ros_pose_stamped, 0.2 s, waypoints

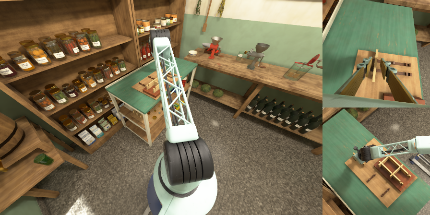R 785 -920 116, -1 -46 -89, -100 1 1, 34. Camera 26 146 768, 40 -54 -74, -81 -59 0
pose: {position: {x: 0.7851, y: -0.9201, z: 0.1158}, orientation: {x: 0.684, y: -0.690, z: 0.165, w: 0.171}}
gripper: {position: 0.0340}

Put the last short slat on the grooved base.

pose: {position: {x: 0.7866, y: -0.9194, z: 0.1126}, orientation: {x: 0.685, y: -0.687, z: 0.171, w: 0.173}}
